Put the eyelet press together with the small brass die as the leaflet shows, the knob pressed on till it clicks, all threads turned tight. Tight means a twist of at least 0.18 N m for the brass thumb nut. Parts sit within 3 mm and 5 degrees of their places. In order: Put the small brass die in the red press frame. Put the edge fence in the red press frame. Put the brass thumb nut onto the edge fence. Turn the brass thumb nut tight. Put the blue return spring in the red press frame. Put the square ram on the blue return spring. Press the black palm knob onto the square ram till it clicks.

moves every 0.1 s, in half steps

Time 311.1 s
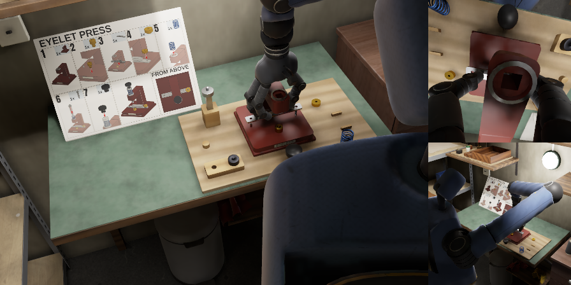C546 R522711479500600500408500462063t500456676i515532676m485551678e622587460

R497506500
R497508500
R499508499
R499508499
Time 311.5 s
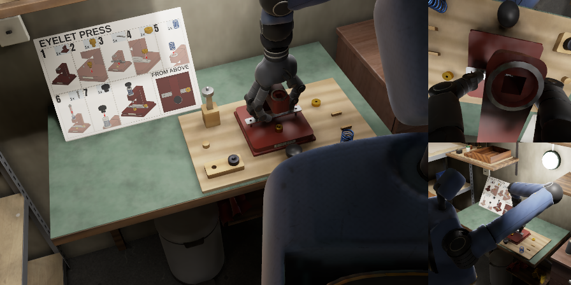C546 R522713480500600500408500462063t500456676i515532676m485551678e622589461

R499504499
hold
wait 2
R497506497
R497514497
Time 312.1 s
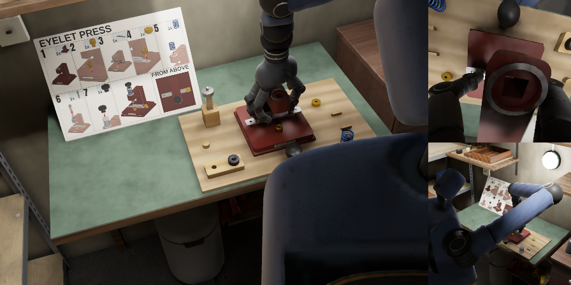C546 R522714480500600500408500462063t500456676i515532676m485551678e622590461

R499518499
R499516499
hold
hold
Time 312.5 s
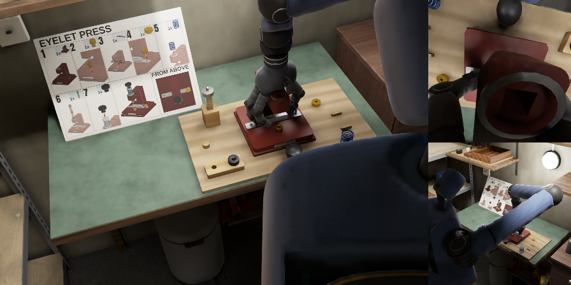C546 R521717479500600500408500462064t500455677i515532676m485551678e621592462

R499502499
hold
Rt500510499m500486499
Rt500503500m500495500
Rt500499500i500501500m500501500
Rt500498500i500502500m500502500
Rt500497499i500504500m500504500
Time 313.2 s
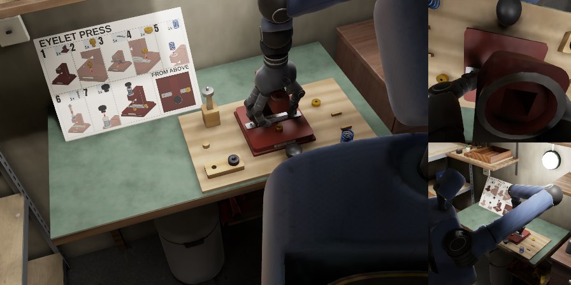C546 R521718479500600500408500462066t500453677i515532676m485552678e621592462

Rt500497500i500505500m500505500
Rt500492500i500520501m500510500
R501502499t500490500i500523501m500511500
R501502499t500489500i500522501m500509500
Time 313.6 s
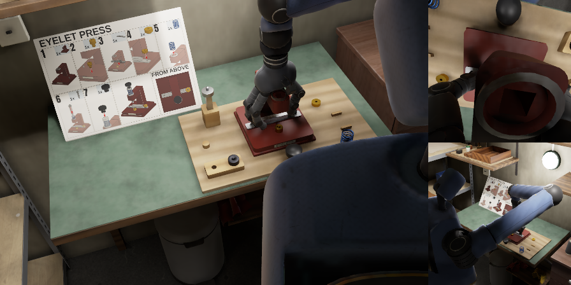C546 R521718479500600500408500462077t500451677i515545677m485557678e621592462

Rt500488500i500515500m500509500
Rt500487500m500510500
Rt500486500i500503500
R499502499t500485500i500499500m500511499
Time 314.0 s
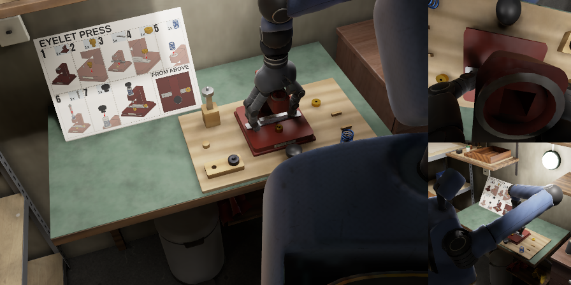C546 R521718479500600500408500462087t500451676i515564678m485557678e622592462

Rt500484499i500496500m500512499
R499500499t500483499i500493500m500513499
R500490497t500483499i500492500m500515499e497490497
R500478494t500482500m500516499
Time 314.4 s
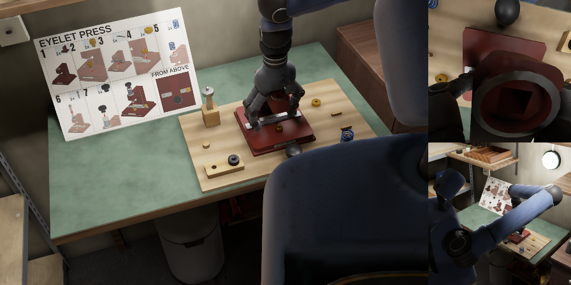C546 R521717479499600500408499462087t500448676i515557678m485558678e621591462

R502468493t500482499i500496500
R505470493t500491500m500501500
R504480496t500502500m500489500
Rt500509501m500487501
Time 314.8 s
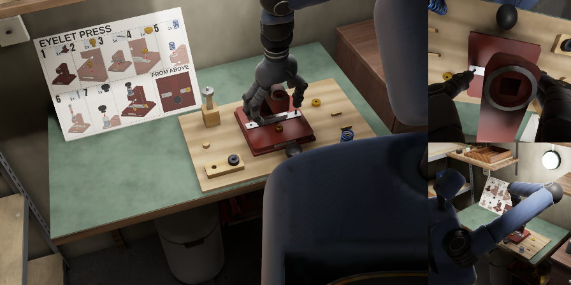C546 R521712478500600500408500462104t500435676i515554678m485568678e622588460

Rm500488500
Rm500495500
Rm500496500
Rt500501500
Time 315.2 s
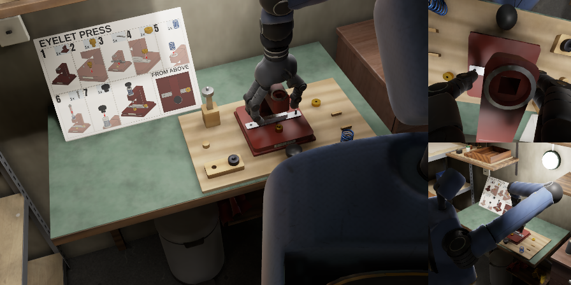C546 R521712478500600500408500462089t500443677i515554678m485555678e622588460

Rt500505500i500497501m500496500
R501496489t500511500i500489501m500488500
R503496473t500511500i500488500m500488500
R508494447t500511500i500488500m500488500
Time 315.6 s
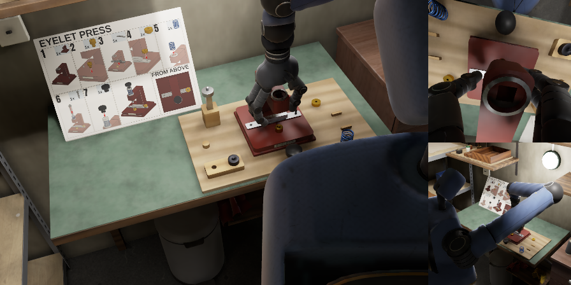C546 R522711475500600500408500462068t500453677i515544678m485544678e623587460

R514492423t500512500i500488500m500488500e522492494
R517488414500494500500t500512500i500488500m500488500e523488493
R520488417500486500500i500494500m500494500e522488491
R519488453499468499500t500508498i500494499m500494499e520486492
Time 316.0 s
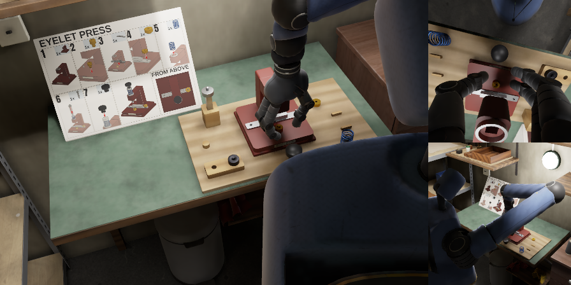C546 R527710458500600501411500455044t500466677i515532678m485533678e627584459

R517488495497448500500t500503500i500498500m500498500e518484490
R519490526497434500500t500506499i500495499m500495499e520482490
R524496538499430499500t500515496i500488497m500488497e520484490
R529498544500430500500t500502500i500498500m500499500e522488491
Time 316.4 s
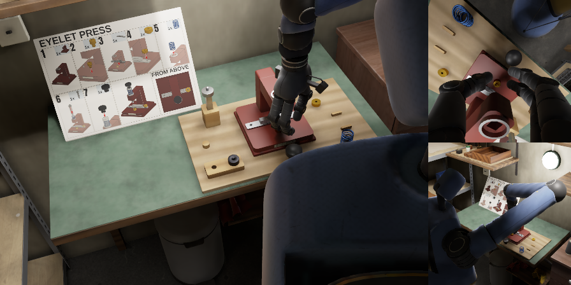C546 R530708463500600500436500423029t500474675i515526677m485527677e631580456

R535502547500430500500t500495501i500502501m500502501e524490491
R539508551500430500500e524492491
R541514554500430500500t500496501e523494493
R542518559501430499500
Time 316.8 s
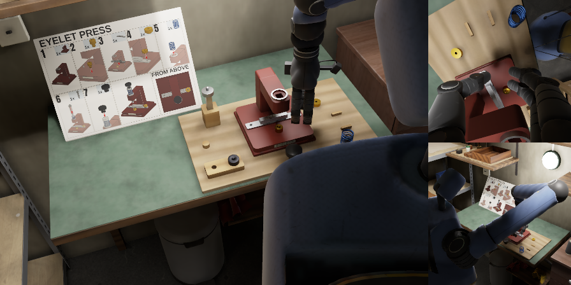C546 R539710474500600499481499402035t500470676i515528678m485528678e636578454

R544520563503430500500
R544522566501430501500i500501500
R540524571501430501500e507500499
R533524572503432500500
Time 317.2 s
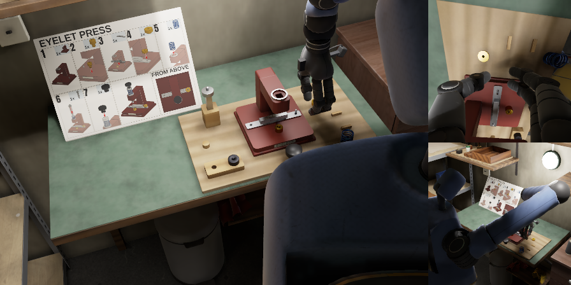C546 R549716490500600499538499407036t500470676i515528678m485528678e639578454

R525520569501436499500
R517514555501452499500
R508508536503470500500
R502502517503484500500
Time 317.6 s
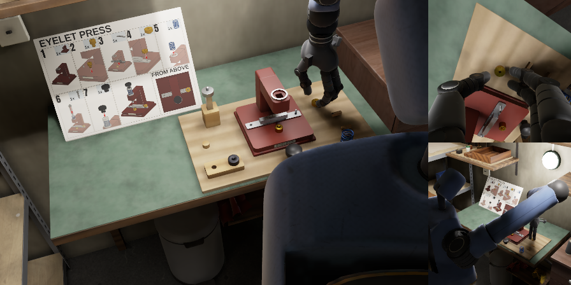C546 R552719501500600500564500423036t500470676i515529678m485528678e636578454

hold
hold
R497498497500500500500
hold
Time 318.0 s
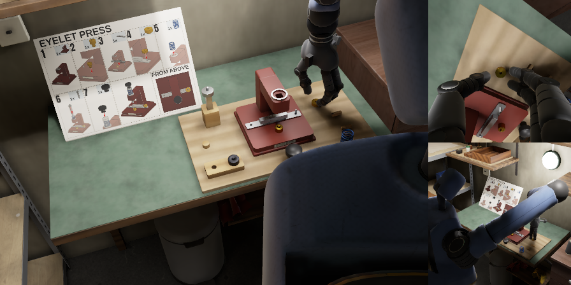C546 R552719501500600500565500424036t500470676i515529678m485528678e636578454

hold
R499504496
R497510494
R499520496
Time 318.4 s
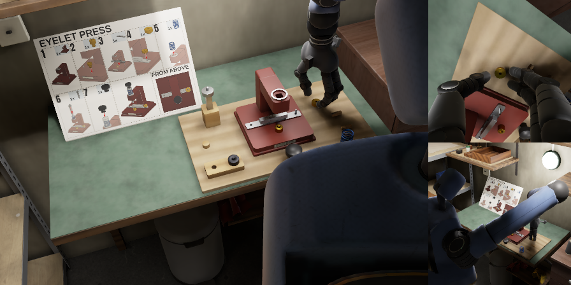C546 R552721501500600500565500424036t500470676i515529678m485528678e636579455

R497526497
R499522499
R499514499
hold
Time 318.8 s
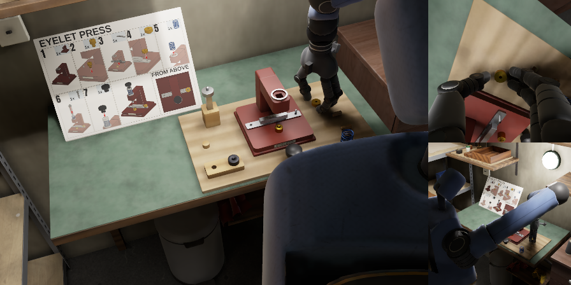C546 R552725501500600500565500424036t500470676i515529678m485528678e636582456

hold
hold
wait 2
Rt500505500i500496500m500496500
R499498499
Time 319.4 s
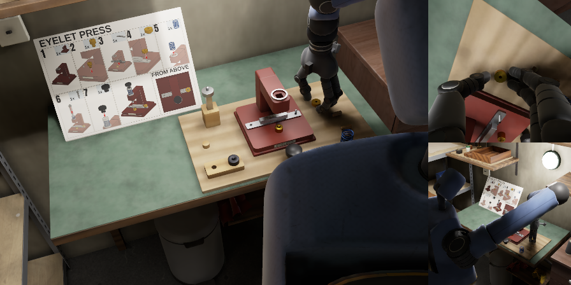C546 R552725501500600500565500424033t500471677i515527678m485526678e636582456

Ri500496500m500496500
Rt500505500i500496500m500496500
Rt500505500i500496500m500496500
Rt500505500i500496500m500496500
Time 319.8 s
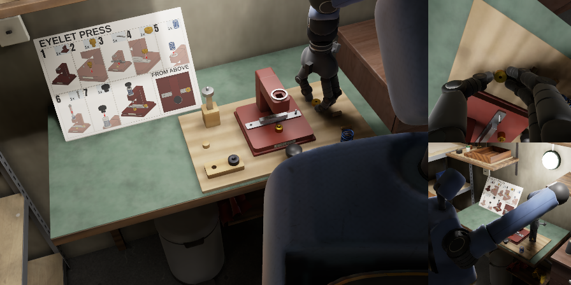C546 R552725501500600500565500424023t500476677i515522678m485522678e636582456

Rt500505500i500496500m500496500
Rt500505500i500496500m500496500
Rt500506500i500496500m500496500
Rt500500499i500501500m500496500
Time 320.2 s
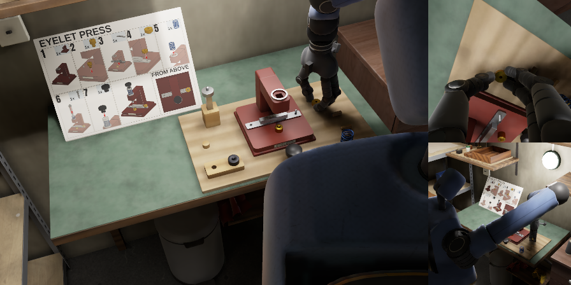C546 R552725501500600500565500424017t500479678i515519678m485518678e636582456

Rt500500499i500501500m500499500
Rt500506498i500496499m500498499
Rt500512497i500492498m500495498
Rt500514495i500490497m500492497
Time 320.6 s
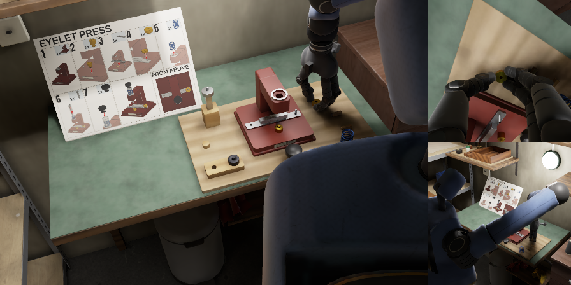C546 R552725501500600500565500424014t500481677i515519678m485517678e636582456

hold
R499488499m500491497
R496476496t500511496i500490497e497486494
R488462487e495476488
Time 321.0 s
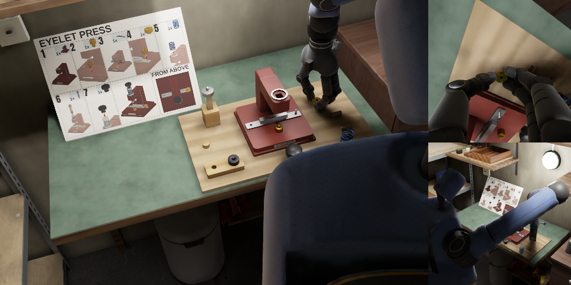C546 R552722500500600500565500424013t500482676i515519678m485517678e636580455

R476454476
R466448466
R462450461
R468464467
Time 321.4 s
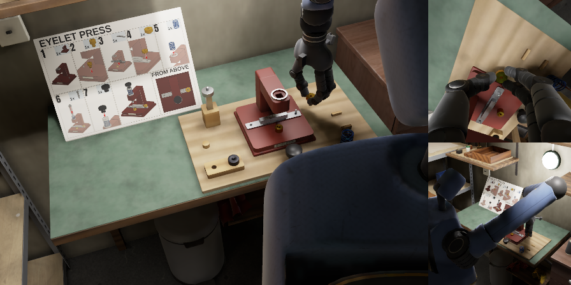C546 R546713493500600500565500424013t500482676i515519678m485517678e634574452

R478476479
R488488489
hold
R497498497
hold
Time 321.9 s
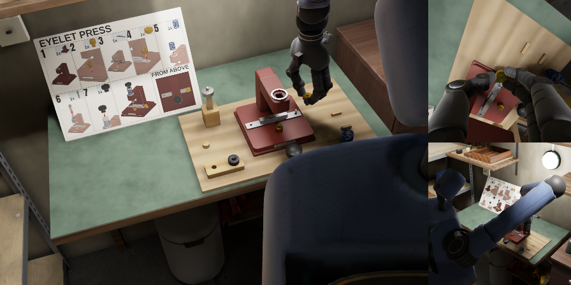C546 R544711492500600500565500424013t500482676i515519678m485517678e633572452

hold
hold
R490498492
R482500486
R469502477
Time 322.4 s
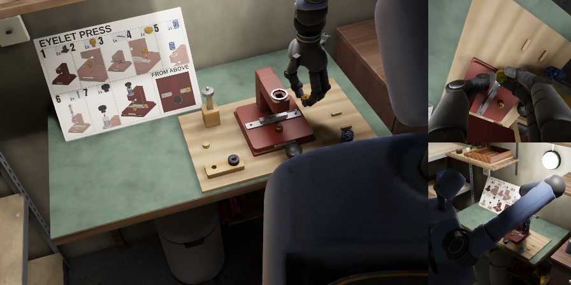C546 R542711490500600500565500424013t500482676i515519678m485517678e632572452

R460502471
R465502473
R475500482
R488500489
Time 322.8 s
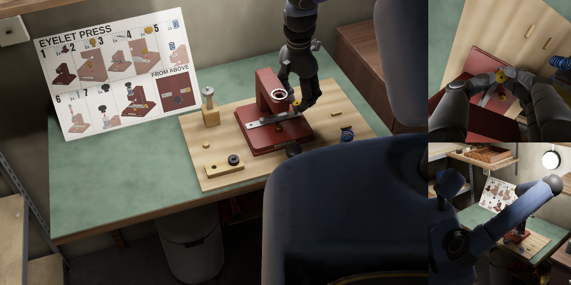C546 R536712486500600500565500424013t500482676i515519678m485517678e627573453

hold
R497502497e497502503
R497506497e496504504
R497510497e497508506
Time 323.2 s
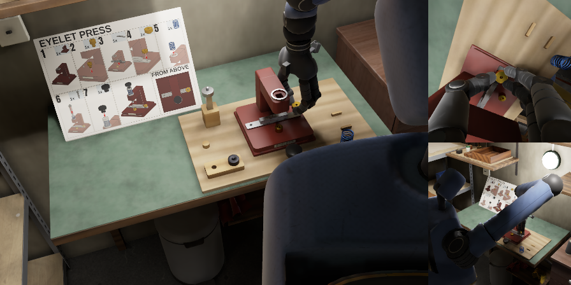C546 R536713485500600500565500424013t500482676i515519678m485517678e626573453

R497510497
R499506499
hold
hold
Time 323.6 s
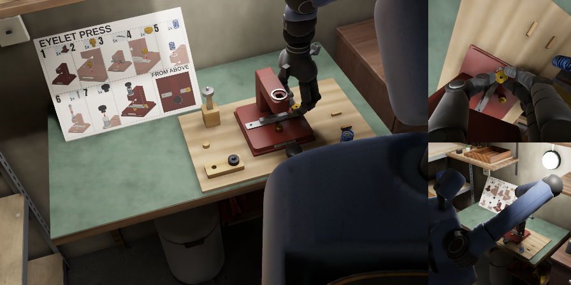C546 R536715485500600500565500424013t500482676i515519678m485517678e626574454

hold
R497502497
R499506499
R499510499
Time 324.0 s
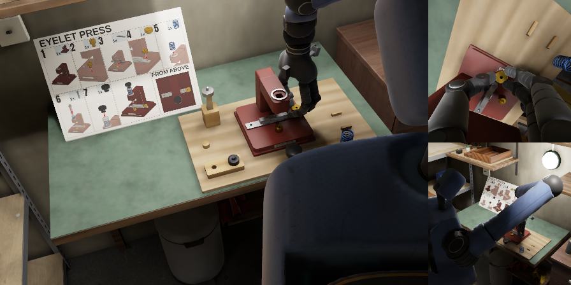C546 R536716485500600500565500424013t500482676i515518678m485517678e626575454

R497510500500502500500t500510497i500489496
R499506499500514500500
R499500499501528499500
R500502500501536499500
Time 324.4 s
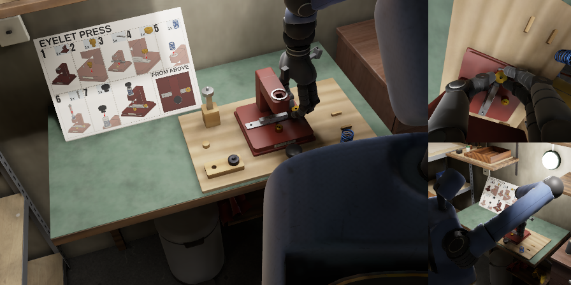C546 R536717485500600500555500416013t500481677i515517678m485516678e627576455

R500502500500534500500
R499502499500522500500
hold
hold
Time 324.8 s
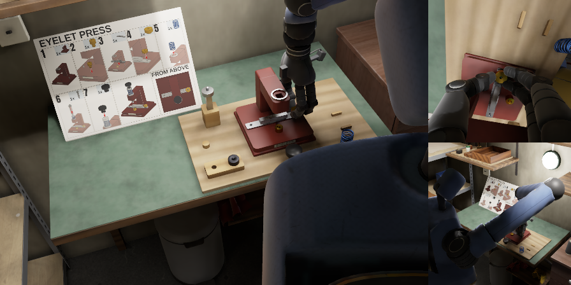C546 R536717485500600500544500410013t500481677i515517678m485516678e628578456

Rt500508497i500493497m500493497
Rt500503499i500498499m500498499
Rt500499500i500501500m500501500
Rt500498500i500502500m500502500
Rt500497500i500503500m500503500
R499500499t500496500i500504500m500504500
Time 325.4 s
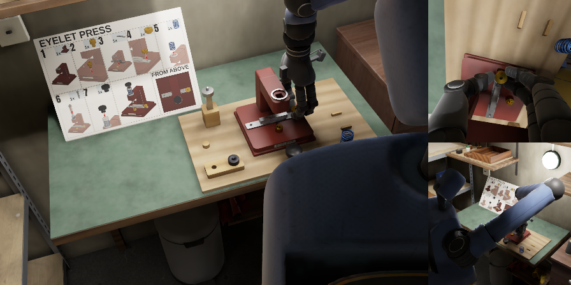C546 R536717485500600500544500410018t500479677i515520678m485519678e628579456

Rt500492499i500509500m500509500
Ri500506500
Rt500496500m500505501
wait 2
R502496496
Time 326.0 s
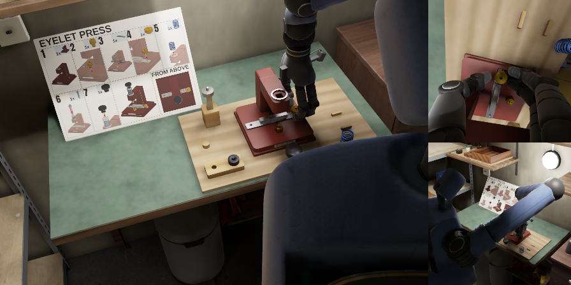C546 R536717485500600500544500410034t500471677i515527678m485528678e628579456

R503494492
R508492488492502497500
R512492486485502492500
R520496490486500494500e494498500
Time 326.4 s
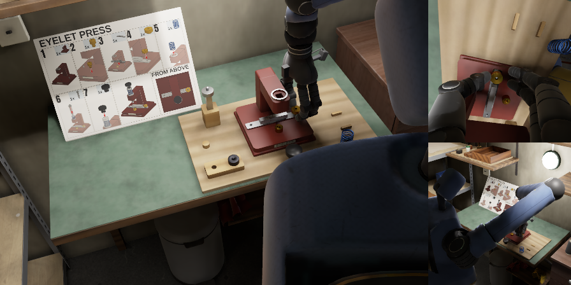C546 R537716484502600496543496410034t500471677i515527678m485528678e628578456

R529498490t500502499
R534498480t500504499
R526498469t500506499
R509498462t500508498
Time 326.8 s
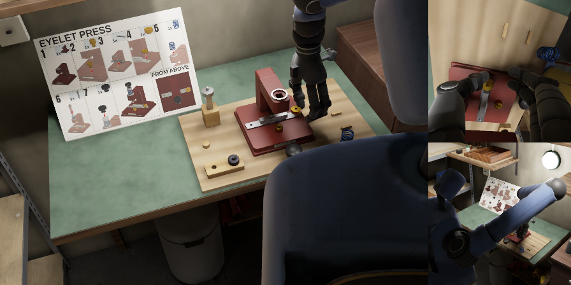C546 R543716481503600492543491410038t500467677i515527678m485528678e632577454

R491498460
R473498465t500506498
R463498474t500502500
R457498488t500498501
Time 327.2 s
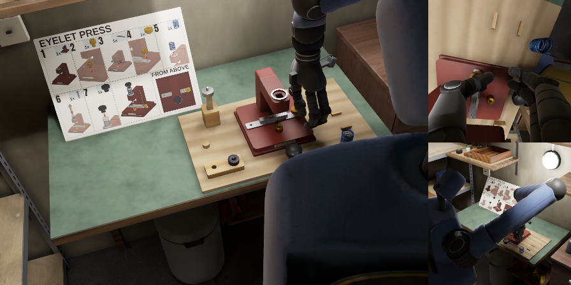C546 R541716474504600492542491410027t500478675i515527678m485528678e631577455

R458498498t500496502
R469488504500500500500t500495502
R481478509t500494502e483488496
R488480522t500495501
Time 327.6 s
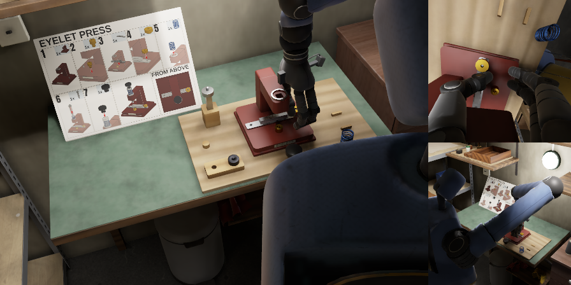C546 R535714475504600492543491410031t500473677i515527678m485528678e625576455

R488492535t500498500
R494510532
R505520523
R518514516
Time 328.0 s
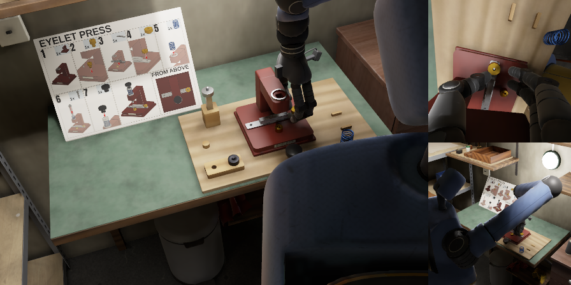C546 R534715481504600492543491410033t500471677i515527678m485528678e623578456

R531504513
R538500503t500502500
R537498493
R531498480t500505499
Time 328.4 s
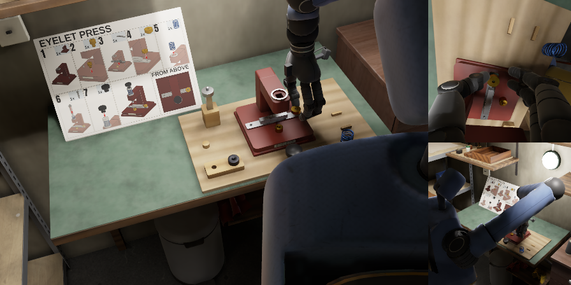C546 R540716483503600492543491410037t500468678i515527678m485528678e629578455

R523498469
R508498461t500507498e512496495
R492498459t500507498e499496499
R476498465
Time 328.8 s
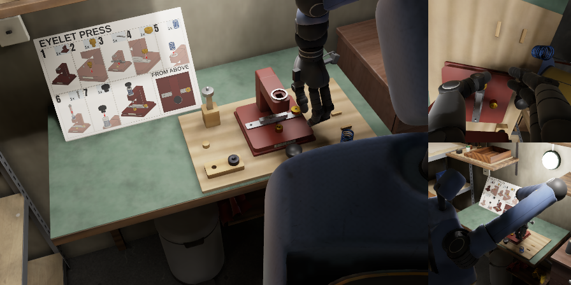C546 R545716477504600492542492410032t500473676i515527678m485528678e633576454

R462498473
R458500487
R459498499t500496501
R469486504t500494502
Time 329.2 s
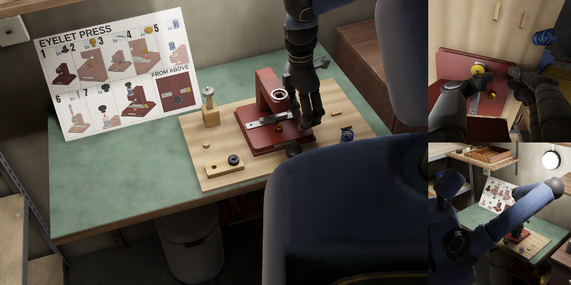C546 R537716474504600492542491410027t500478675i515527678m485528678e627577455

R478478509t500493502
R485482522t500494502
R488494535t500498500
R496508534
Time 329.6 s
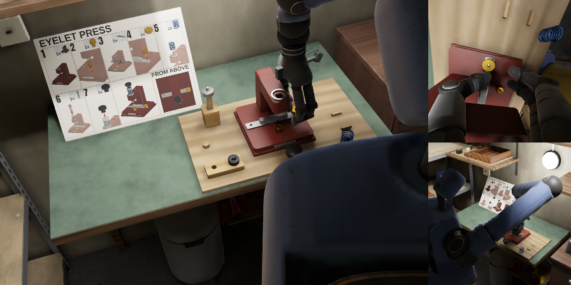C546 R534713478504600492543491410034t500471677i515527678m485528678e624577455

R506518522t500501500
R518514514e507508502
R529504511
R535498503
